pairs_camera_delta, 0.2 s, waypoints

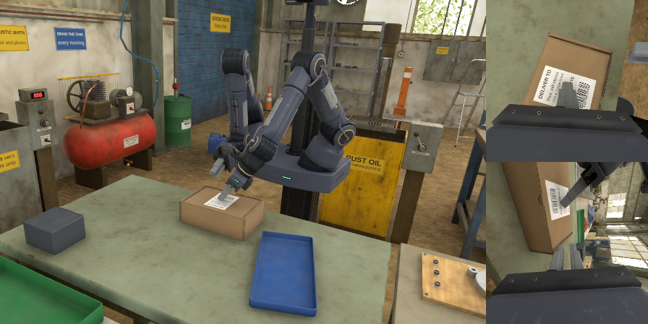R -106 40 1292, -41 61 -67, -11 -77 -63, 12. L -70 116 1184, -59 70 39, 23 -32 92, 0. Base. Camera 612, 6 -94 -34

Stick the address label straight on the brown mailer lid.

R: position x=+0 y=+0 z=+0 rotation rx=-0.3 ry=+0.0 rz=+0.3 | L: position x=+6 y=-16 z=+7 rotation rx=+0.1 ry=+0.0 rz=-0.2 grip=+1 | base forward=+0 left=+0 turn_left=+0.0
